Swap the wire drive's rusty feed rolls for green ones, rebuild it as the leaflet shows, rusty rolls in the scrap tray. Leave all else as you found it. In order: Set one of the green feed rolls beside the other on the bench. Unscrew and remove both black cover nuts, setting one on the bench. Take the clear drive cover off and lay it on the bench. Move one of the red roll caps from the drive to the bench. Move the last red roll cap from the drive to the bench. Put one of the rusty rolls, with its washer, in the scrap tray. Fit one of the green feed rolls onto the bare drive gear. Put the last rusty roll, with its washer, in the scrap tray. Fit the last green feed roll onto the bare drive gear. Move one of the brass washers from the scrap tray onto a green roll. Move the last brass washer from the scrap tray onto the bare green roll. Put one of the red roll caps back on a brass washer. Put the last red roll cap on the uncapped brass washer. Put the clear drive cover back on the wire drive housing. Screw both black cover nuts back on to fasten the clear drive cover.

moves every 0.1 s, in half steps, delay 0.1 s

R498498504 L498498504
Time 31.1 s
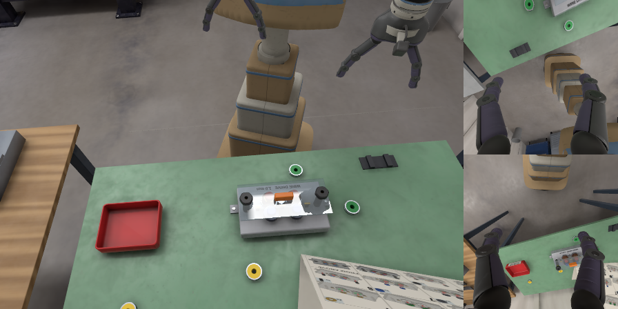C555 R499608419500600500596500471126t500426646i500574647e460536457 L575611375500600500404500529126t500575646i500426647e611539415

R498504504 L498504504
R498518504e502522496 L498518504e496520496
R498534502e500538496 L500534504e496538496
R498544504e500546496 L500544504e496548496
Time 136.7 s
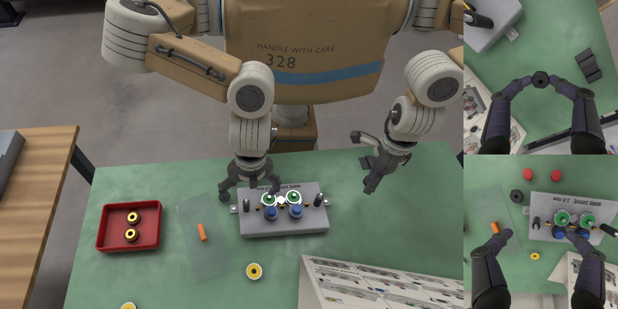C555 R503654328501600500599499512088t500445646i500549647e461566355 L579660338500600500551500586025t500521646i500479647e627569349

R401502484500512502500t500508500i500488489
R399502483500512502500t500508499i500487485
R401502484500510500500t500508496i500489489
R403506484500510500500t500508493i500490494e455506520
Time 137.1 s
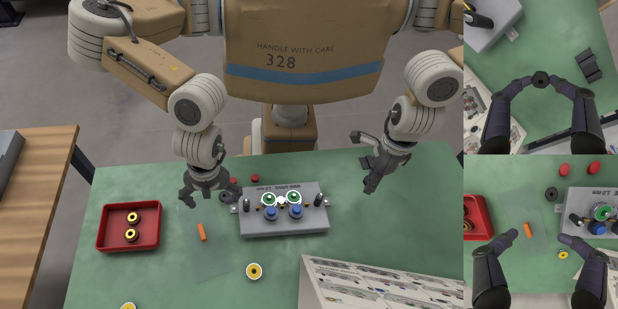C555 R481655323500600500600500503062t500454646i500533634e446568359 L579660338500600500551500586025t500521646i500479647e627569349

R401508484500512502500t500508490i500490498
R401508484500512502500t500512487i500495499
R405512484500512502500t500510491i500495500
R403516484500512502500t500508495
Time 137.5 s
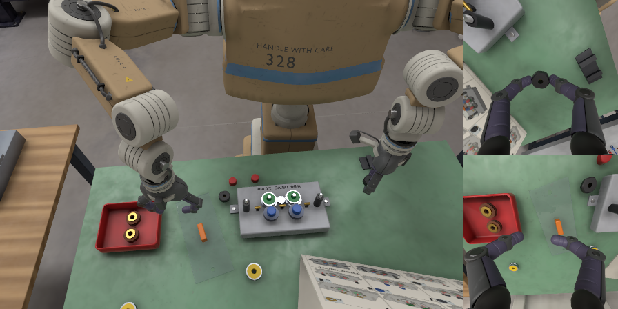C555 R460658319501600501600499495039t500467633i500523630e435569364 L579660338500600500551500586025t500521646i500479647e627569349

R405520484500512502500t500505498
R407526484500512502500t500505499
R413532485498510502500t500505500
R431540490498510502500t500504500i500498499
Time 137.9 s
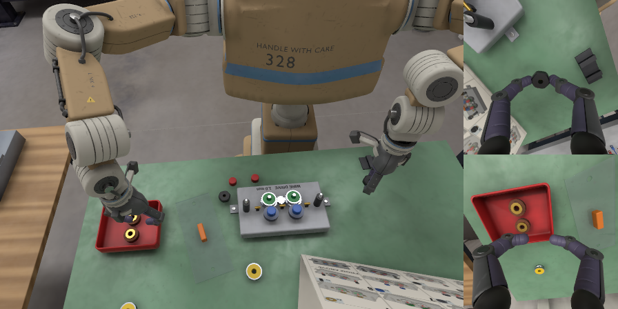C555 R439663315501600501599499486030t500475630i500521631e430574365 L579660338500600500551500586025t500521646i500479647e627569349

R450544495498508502500t500505499i500495498
R476534497500506502500t500500499i500498500
R492524501t500502499i500496498e503526490
R500510502498502502500t500500501i500503501e501516496
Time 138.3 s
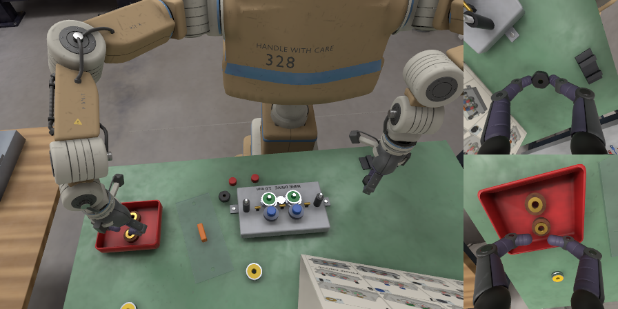C555 R429672313501600501598500481023t500478629i500518630e428581364 L579660338500600500551500586025t500521646i500479647e627569349

Re503508496
hold
hold
hold
hold
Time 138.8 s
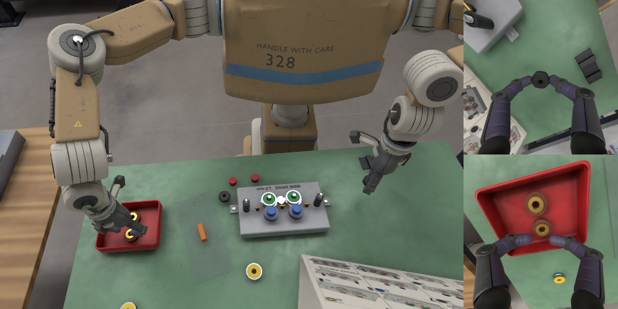C555 R429673313500600500598500480025t500479630i500521630e428583365 L579660338500600500551500586025t500521646i500479647e627569349

R506496503
R508496503
hold
hold
hold
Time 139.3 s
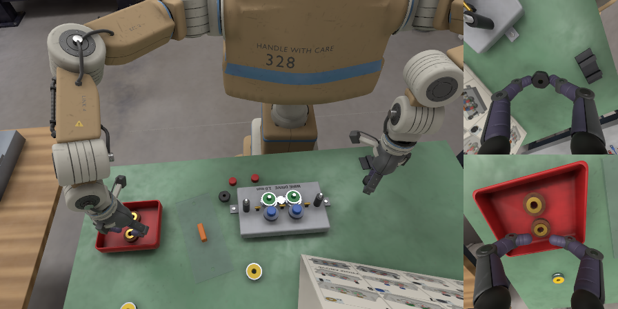C555 R430673313500600500598500480025t500479630i500521630e428582365 L579660338500600500551500586025t500521646i500479647e627569349

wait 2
R503510507
R503522508
R503524508
R501518504t500506500i500495500
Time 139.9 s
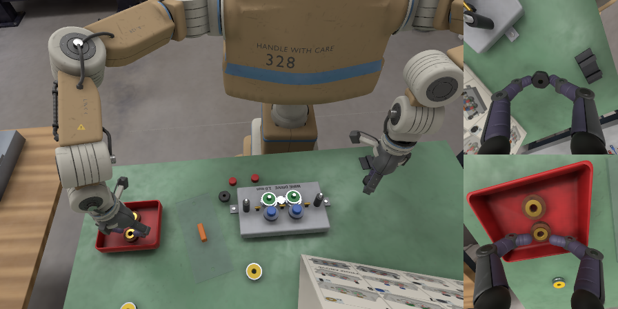C555 R430677314500600500598500480025t500479630i500521630e427584365 L579660338500600500551500586025t500521646i500479647e627569349

R502510502
Ri500495500
Rt500499500i500499500
Rt500501499i500496498
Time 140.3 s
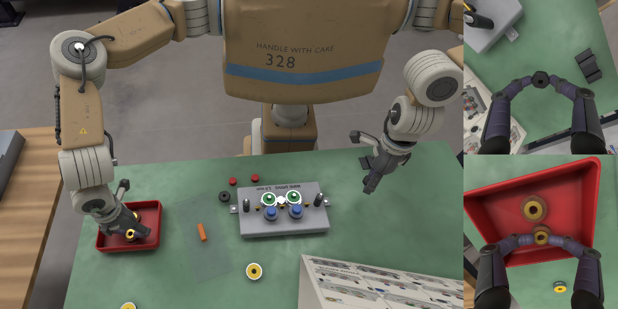C555 R430679314500600500598500480019t500483630i500518631e427586364 L579660338500600500551500586025t500521646i500479647e627569349

Rt500502498i500495497
Ri500495498
hold
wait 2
R501480504
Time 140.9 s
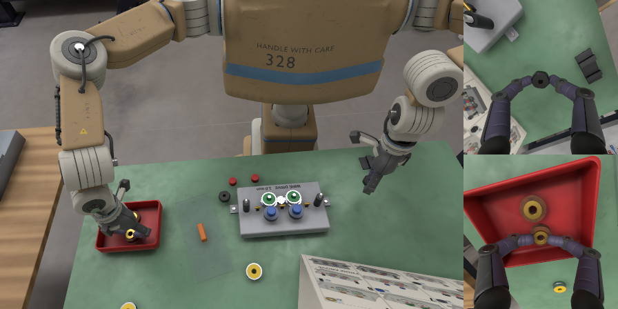C555 R430679314500600500598500480018t500482629i500517630e427586364 L579660338500600500551500586025t500521646i500479647e627569349

R502464502
R504460503
R504466503
R501478504
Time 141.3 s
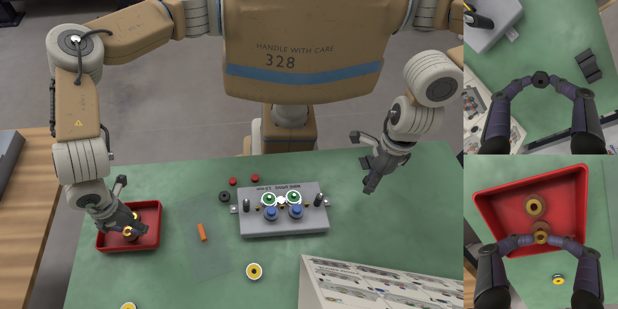C555 R430673314500600500598500480018t500482629i500517630e427583365 L579660338500600500551500586025t500521646i500479647e627569349

hold
hold
hold
R508484503
R517468507
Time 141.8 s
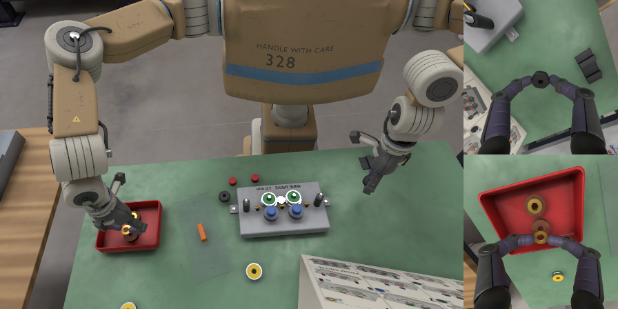C555 R430671314500600500598500480018t500482629i500517630e427582365 L579660338500600500551500586025t500521646i500479647e627569349

R543454510
R572448517
R592456522e519474493
R606466524e528472488
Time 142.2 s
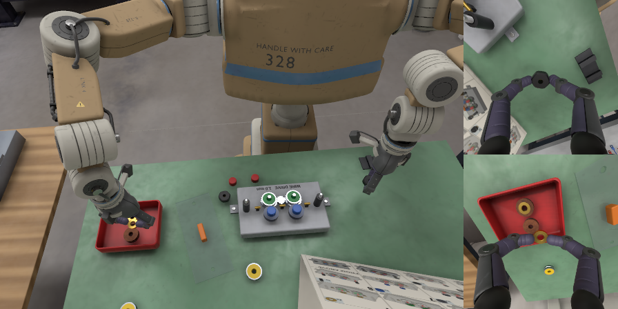C555 R438663316500600500598500480018t500482629i500517630e427577367 L579660338500600500551500586025t500521646i500479647e627569349

R610476524e539470481
R611482526e546472478
R609486526
R611488526
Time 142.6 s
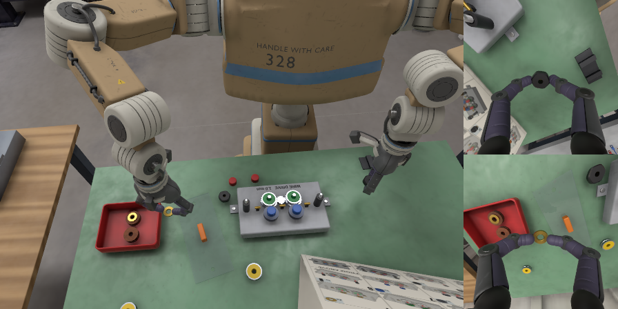C555 R461658321499600500598501480018t500482629i500517630e434570364 L579660338500600500551500586025t500521646i500479647e627569349

R612492524
R612494524e569488472
R610496524e576480477
R611496526e580488477
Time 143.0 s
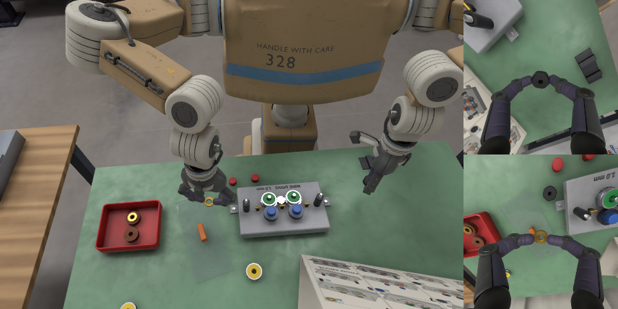C555 R484657325499600500598501480018t500482629i500517630e446568358 L579660338500600500551500586025t500521646i500479647e627569349

R610502524e580502477
R604508523
R588518521
R566526518
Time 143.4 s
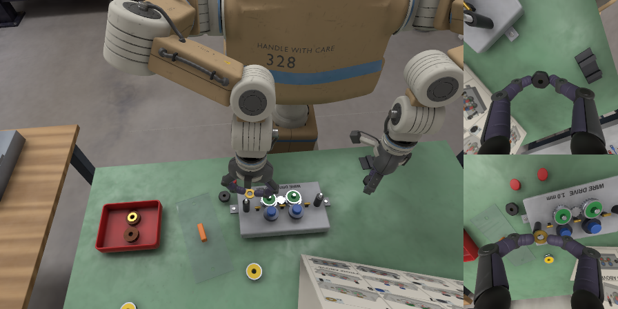C555 R508658330499600500598501480018t500482629i500517630e464567354 L579660338500600500551500586025t500521646i500479647e627569349

R541528512
R517522507
R502512502
hold
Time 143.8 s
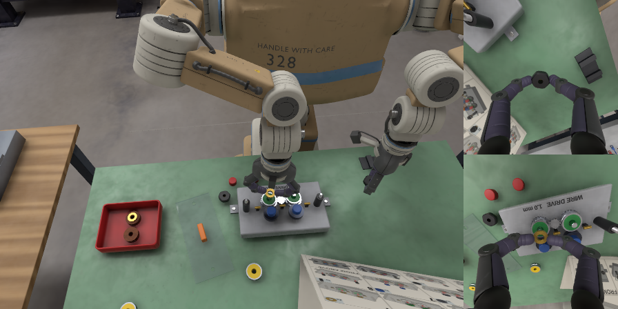C555 R518663333499600501598501480018t500482629i500517630e472572351 L579660338500600500551500586025t500521646i500479647e627569349

hold
hold
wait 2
R497498504
R495498503
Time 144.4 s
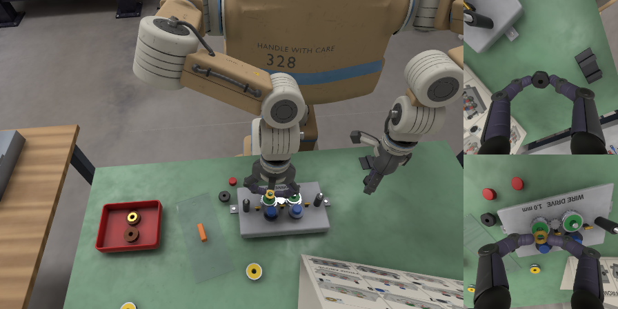C555 R518664332500600500598500480018t500482629i500517630e472572351 L579660338500600500551500586025t500521646i500479647e627569349

hold
hold
hold
R500506502
R499514504
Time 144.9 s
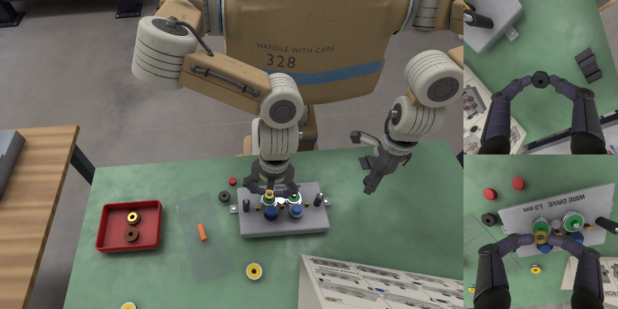C555 R517664332500600500598500480018t500482629i500517630e471572351 L579660338500600500551500586025t500521646i500479647e627569349

R499514504
R500512502
R500514502
R499516504
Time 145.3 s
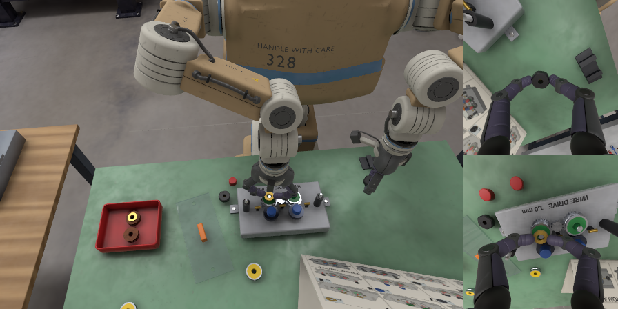C555 R517667332500600500598500480018t500482629i500517630e472574350 L579660338500600500551500586025t500521646i500479647e627569349

R499510504i500495498
R500502502
hold
Rt500503499
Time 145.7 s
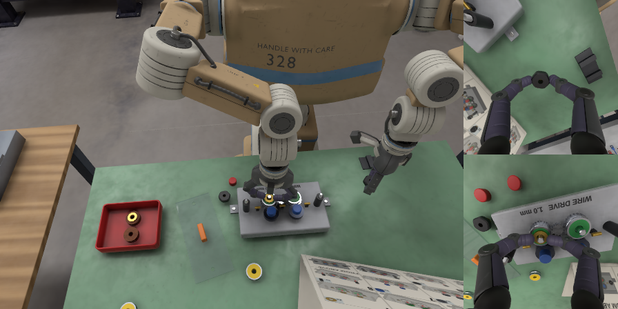C555 R518670333500600500598500480017t500482629i500516630e472576350 L579660338500600500551500586025t500521646i500479647e627569349

Rt500502500i500497499
Rt500501500i500499500
Rt500499500i500501500
Rt500496500i500503500
Ri500504500
hold
R500496502i500503500
R500484502t500499500
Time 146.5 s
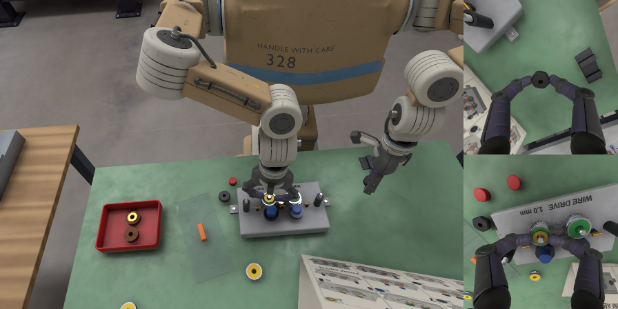C555 R518670333500600500598500480024t500479630i500520630e472576350 L579660338500600500551500586025t500521646i500479647e627569349

R498470502
R497458504
R495452503t500501500e496466512
R476456500500496500500i500499501
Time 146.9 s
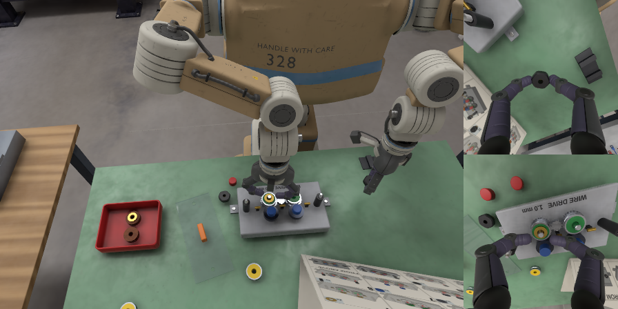C555 R517665333500600500598500480027t500478630i500521630e471573351 L579660338500600500551500586025t500521646i500479647e627569349

R452462499500490500500
R424474497500486500500
R402484494502484500500
R394492493502484500500
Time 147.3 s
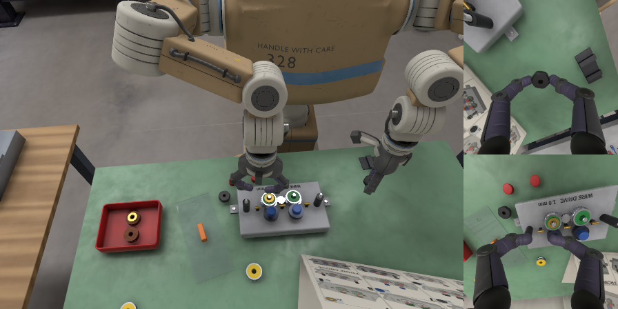C555 R508657332500600500599500486025t500479630i500521631e462567354 L579660338500600500551500586025t500521646i500479647e627569349

R396498495500484500500
R394500495500484502500e429496530
R396500495500484502500e437496531
R396500495500484502500
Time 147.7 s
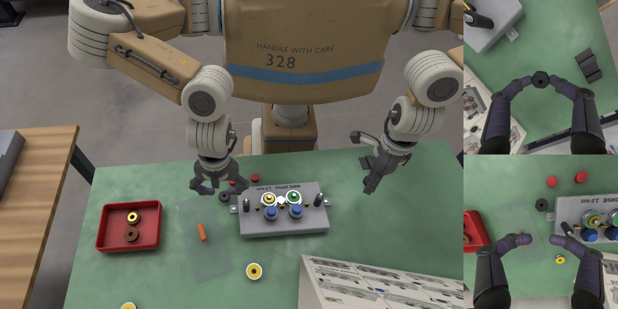C555 R485657330500600500600500498025t500479630i500520631e445566360 L579660338500600500551500586025t500521646i500479647e627569349

R396502495500484502500
R396506493500484500500
R396508493500482500500
R400512495500484502500
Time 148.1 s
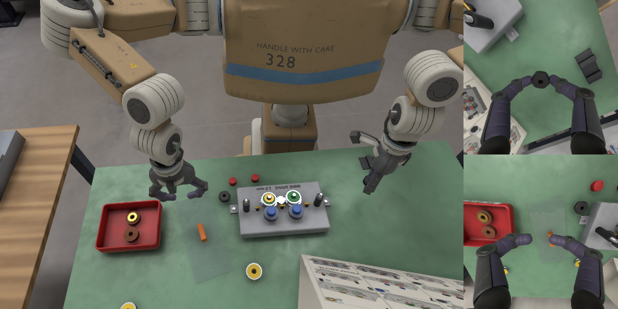C555 R462658328501600500599499511025t500479630i500520631e431568368 L579660338500600500551500586025t500521646i500479647e627569349

R400518495500484502500
R404526494500484502500
R412532495500484502500e476536509
R432538496500486502500e481540503
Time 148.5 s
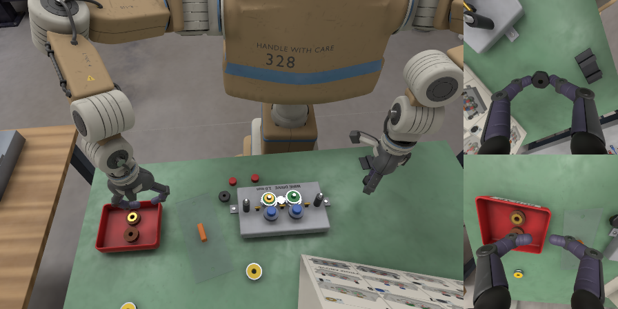C555 R440663326501600501597499523025t500479630i500520631e422572373 L579660338500600500551500586025t500521646i500479647e627569349

R452542499498488502500e488538498
R476534500497492504500e497526493
R492522501e501518492
R500510500500498502500e503512492
